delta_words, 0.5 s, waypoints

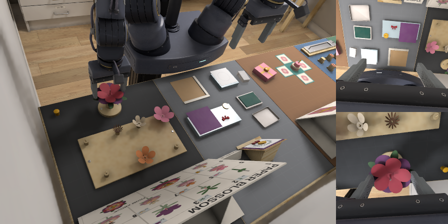R -75 586 526, -2 100 3, -89 0 -46, 80. L 317 369 600, 0 100 0, -88 0 -48, 110. Base. Camera 677, 16 77 62, 98 -20 0

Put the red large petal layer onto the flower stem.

R right 1 near 1 open 15 L right 0 tipaway 0 B500500500
